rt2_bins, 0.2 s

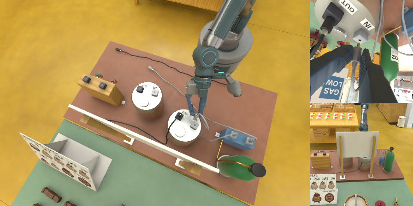R 613 -127 299, 67 13 -73, -18 98 0, 18. Base. Camera 826 -217 980, -31 -15 -94, -22 97 -9

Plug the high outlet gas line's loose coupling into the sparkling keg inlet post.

0 137 131 124 132 129 128 255 128 128 128
